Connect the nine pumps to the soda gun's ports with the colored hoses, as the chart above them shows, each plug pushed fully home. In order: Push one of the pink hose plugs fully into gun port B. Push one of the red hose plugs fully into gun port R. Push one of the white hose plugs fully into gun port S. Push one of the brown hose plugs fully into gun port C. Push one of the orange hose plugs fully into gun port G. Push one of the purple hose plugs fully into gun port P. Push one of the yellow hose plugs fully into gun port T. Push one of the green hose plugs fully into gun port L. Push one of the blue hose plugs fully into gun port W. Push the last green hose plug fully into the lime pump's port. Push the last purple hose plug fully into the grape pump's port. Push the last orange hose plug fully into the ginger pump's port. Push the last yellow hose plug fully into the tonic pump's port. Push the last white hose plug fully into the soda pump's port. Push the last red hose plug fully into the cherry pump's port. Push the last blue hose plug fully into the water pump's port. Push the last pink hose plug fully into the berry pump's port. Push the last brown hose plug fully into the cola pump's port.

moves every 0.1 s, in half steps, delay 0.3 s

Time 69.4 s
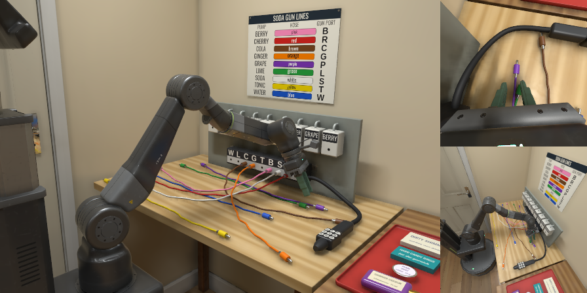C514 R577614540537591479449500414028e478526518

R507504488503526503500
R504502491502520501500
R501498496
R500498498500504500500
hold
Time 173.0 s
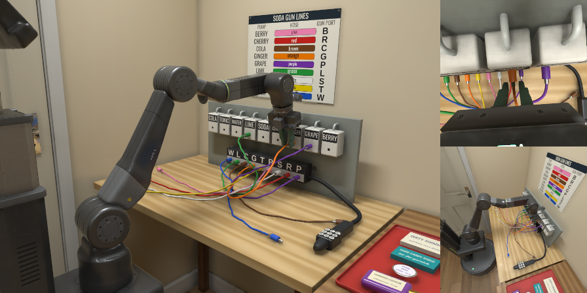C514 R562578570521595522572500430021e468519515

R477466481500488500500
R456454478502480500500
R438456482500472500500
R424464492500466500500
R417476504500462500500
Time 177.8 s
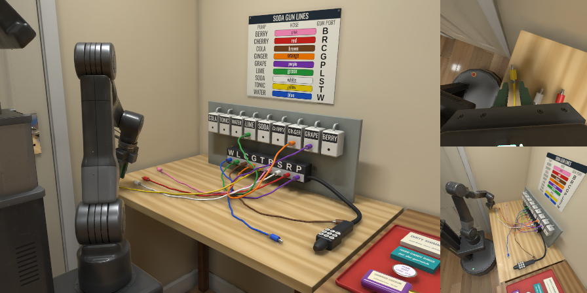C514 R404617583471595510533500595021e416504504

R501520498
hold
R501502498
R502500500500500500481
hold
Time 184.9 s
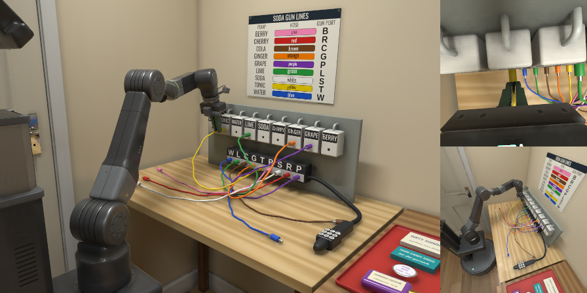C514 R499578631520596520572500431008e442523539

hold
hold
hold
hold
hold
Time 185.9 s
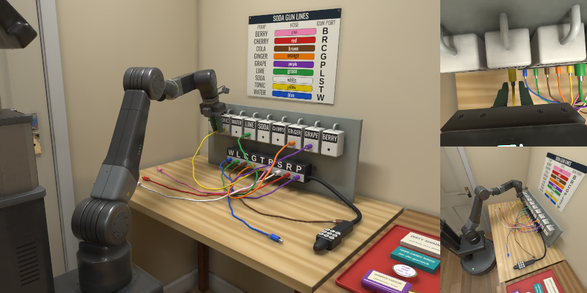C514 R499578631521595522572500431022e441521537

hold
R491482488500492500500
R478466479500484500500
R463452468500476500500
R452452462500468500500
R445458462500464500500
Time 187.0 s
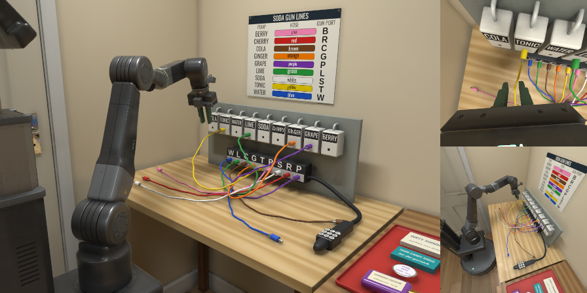C514 R484566621513595529592500460022e433510520

R432552465498462500500
R431558463500462500500
R431560461500462500500
R431560461500462502500
R431560463500462502500
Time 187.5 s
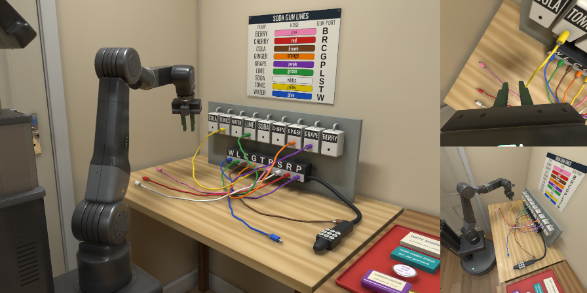C514 R466577612502595531600500495022e427506509

R431560463500462500500
R431560461500462500500
R431560461500462500500
R431560461498462500500
R433560461498462500500
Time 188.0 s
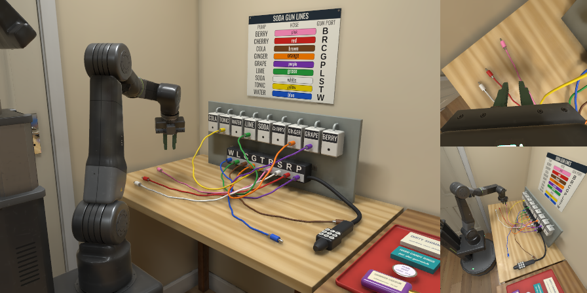C514 R447593603491595530595499530022e423504503

R436558464500462502500
R442552467500466502500
R455540474500474500500
R469528481500482500500
R485512489
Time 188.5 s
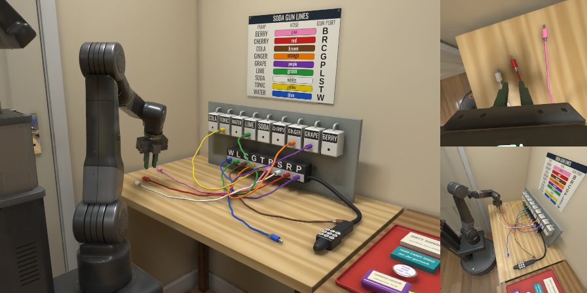C514 R428610593481595524579500562022e421504503

hold
hold
hold
hold
R502500500
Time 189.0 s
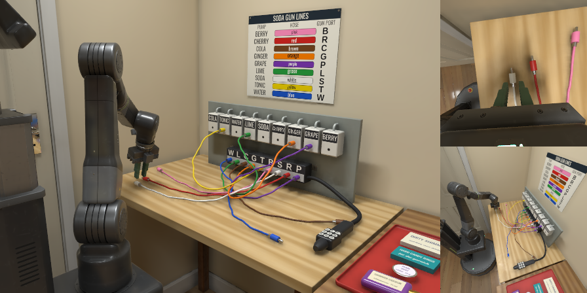C514 R423615590479595522572500570022e420504503

hold
R502500500
R502500500
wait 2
R504510491500496500496
R508524484500494500500
R507530486
R504528493
R501526498
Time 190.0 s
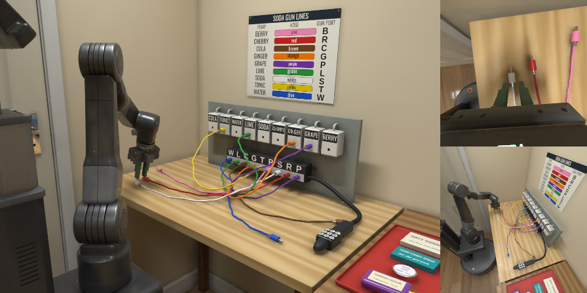C514 R423617589478595522570500571022e420504504

R500522498
R500514498
hold
hold
R502498500500500500482
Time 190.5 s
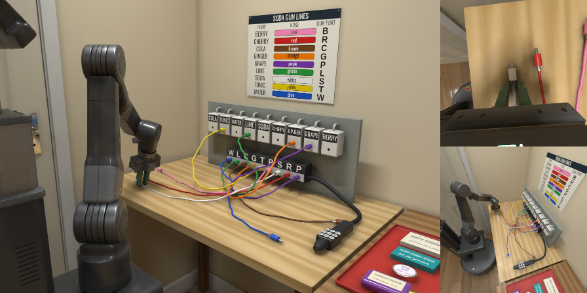C514 R424624588478595522570500571018e421505508

hold
hold
R500498498
hold
hold
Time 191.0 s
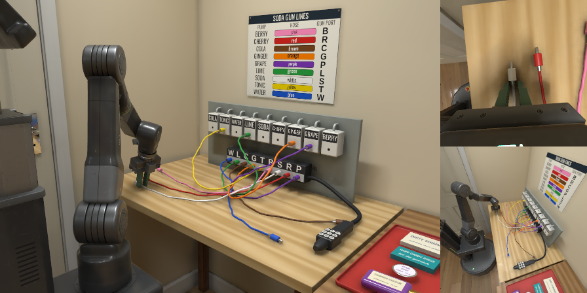C514 R424624588478595522570500571008e421505509

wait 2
R501480498500504500500
R504458499500508500500
R518442500500516500500
R534438498500522500500
R551436498500528500500
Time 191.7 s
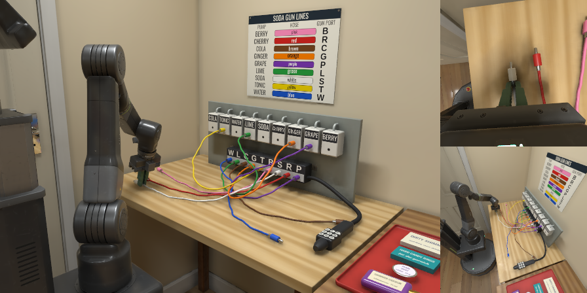C514 R424620588479595522572500569008e420504505

R563436497500532500500
R569436498500532500500
R571438497500532500500
R572440499500534500500
R571438497502534500500
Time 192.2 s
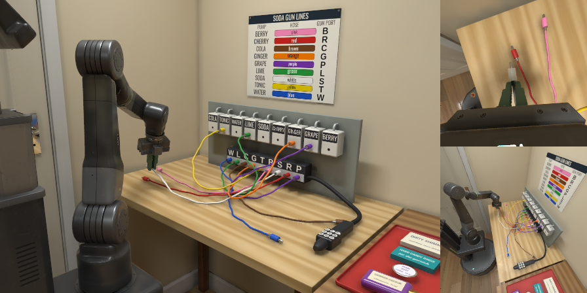C514 R438603587485595527587500549008e422502494

R571438497500532498500
R571440497500532498500
R573440497500534500500
R577442496500534500500
R581446495500534500500
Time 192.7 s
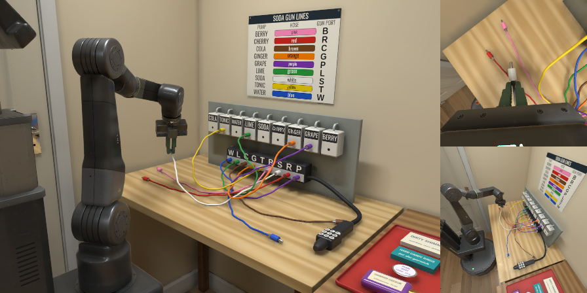C514 R458586587494595530598500520008e423502489

R587454495500536500500
R593462494500536498500
R598470495500536498500
R599476494500536500500
R603482493500538500500
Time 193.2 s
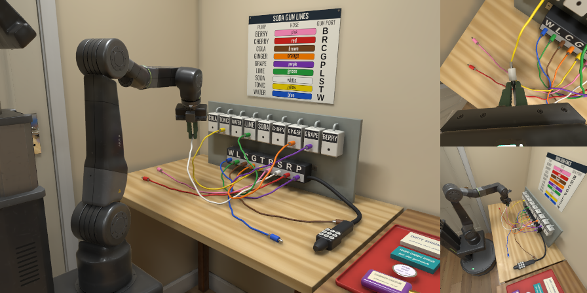C514 R481573585504595531599500486008e426502492

R603486493500538498500
R601494494500536498500
R600508496500536498500
R597524503500536498500
R584534515502530500500
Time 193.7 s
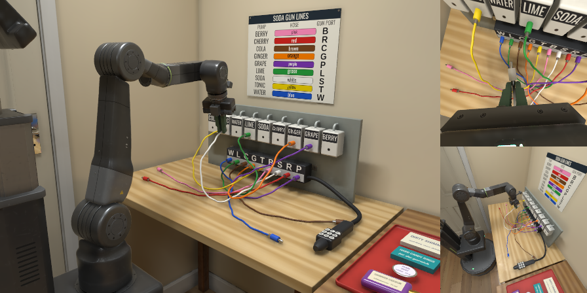C514 R508569583514595527589500454008e436505501

R570538524502524500500
R547530524500516498500
R529520516500510498500
R512506505
hold
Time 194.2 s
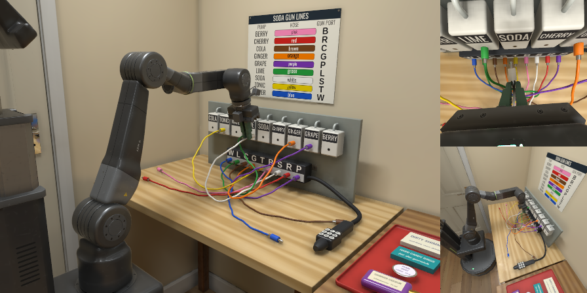C514 R529577587520595523574500433008e448511513

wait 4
R498498499
hold
R498498499
hold
hold
R508498508500502500500
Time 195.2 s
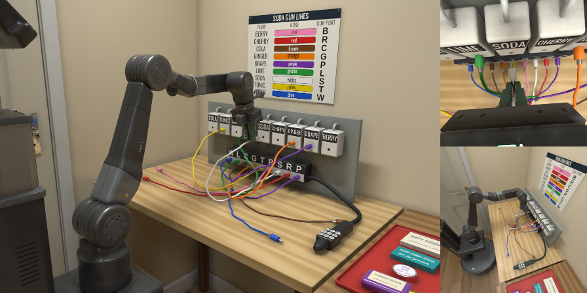C514 R531578588521595523573500431008e449511515

R518498516
R519500518
R516498515
R514498513501500498500
R514498513
R514500517
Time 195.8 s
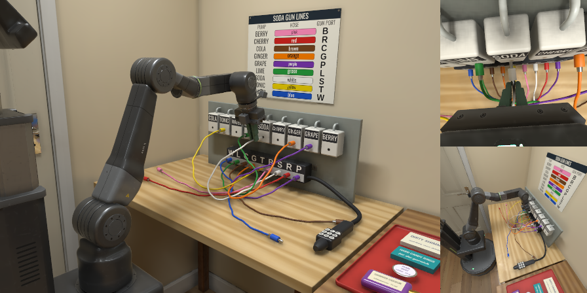C514 R535578592521595522572500431008e452514518

R517500519503500497500
R522500523
R523502525
R522500521507500494500
hold
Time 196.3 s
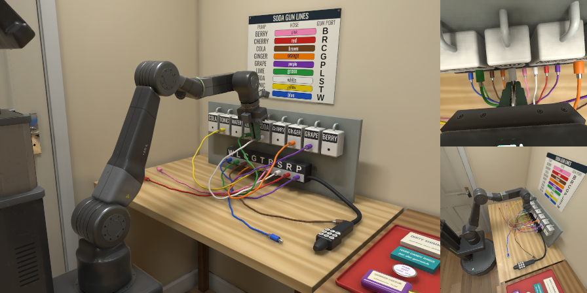C514 R537578594521595521572500431008e455517522

hold
hold
R514500513
R506500507505500495500
R502500501
R500500498501500498514
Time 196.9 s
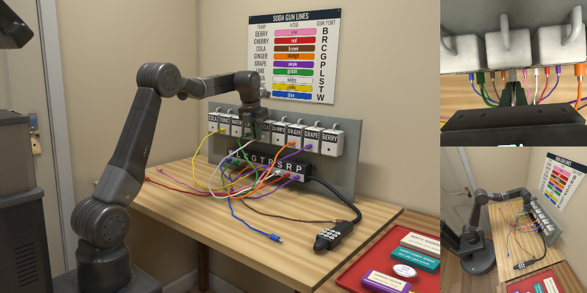C514 R537578594520596521572500431008e456517522

R499500496
hold
hold
R498498499
hold
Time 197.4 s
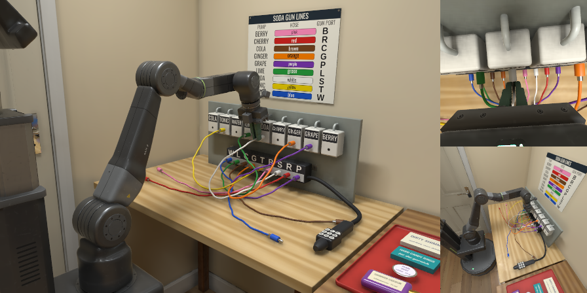C514 R537578594521595522572500431016e455516521

hold
hold
R489484490500496500500
R479468480500490500500
R461452475502480500500
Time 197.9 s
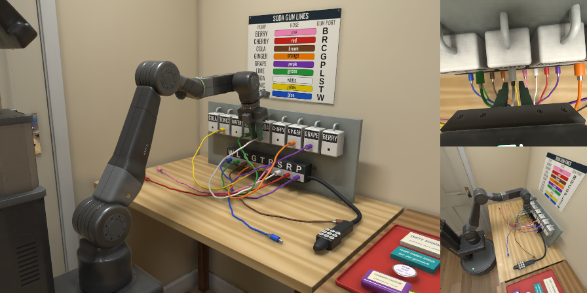C514 R537578594522595522572500431022e454516521

R445450478500474500500
R428464491500468500500
R417486504500464500500
R412498511500464500500
R412500511500464500500
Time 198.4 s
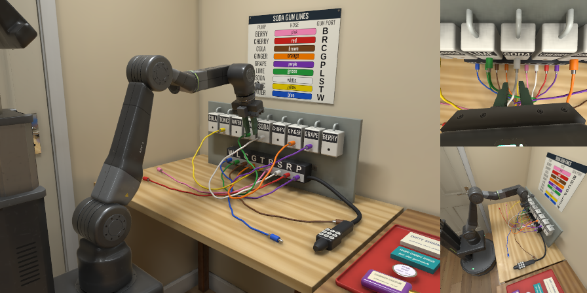C514 R527569590518595526582500443022e446510512

R412502511500462502500
R412502509500462502500
R412502509498464500500
R412502509498464500500
R412504511500464500500
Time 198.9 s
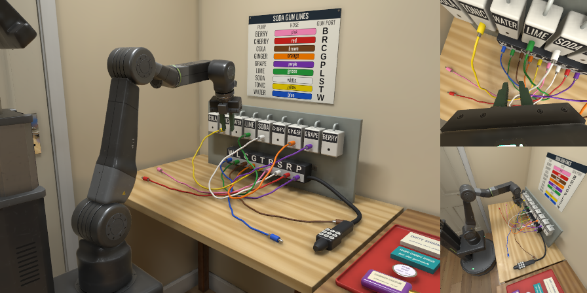C514 R504569593508595531597500475022e437506506

R414510509500464502500
R414520509500464502500
R414530509500464500500
R416544508500464500500
R417558508500464500500
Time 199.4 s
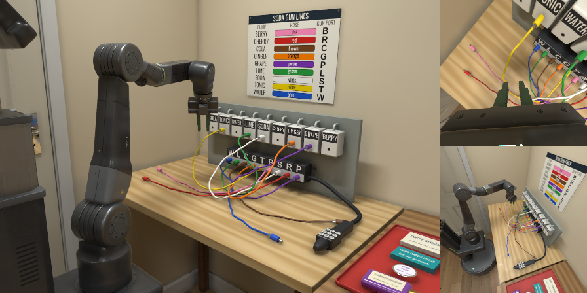C514 R480571597497595531600500508022e430504502

R422568509500466502500
R422572509500468502500
R423574506500468500500
R425576506500468500500
R425576506500468500500
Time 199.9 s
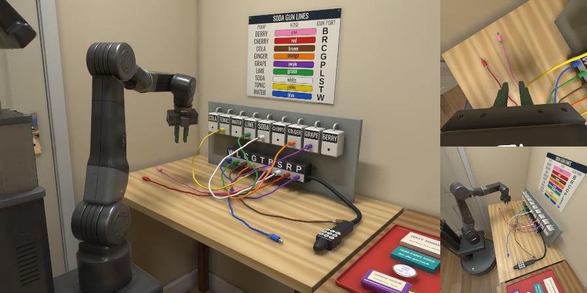C514 R458586600487595528591500540022e427504503

R427574505500468500500
R432566506500472502500
R442558506500476502500
R457544502500480500500
R471528501500486500500
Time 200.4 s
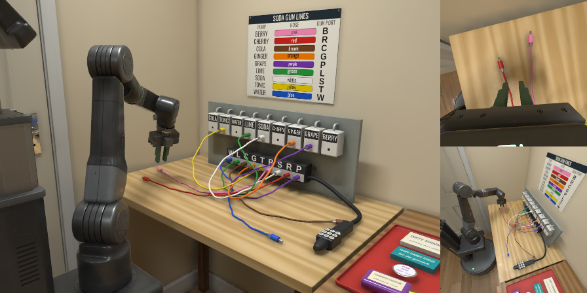C514 R438606602480595523575500566022e424506512

R485512499
hold
hold
hold
hold
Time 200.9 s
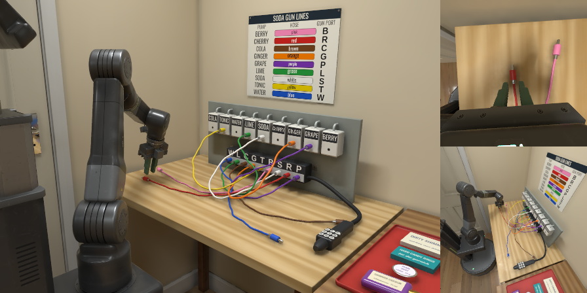C514 R429615603477595520566500575022e422508516

hold
R501498498
R503498497
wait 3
R500512498502500500497
R501526498502498500500
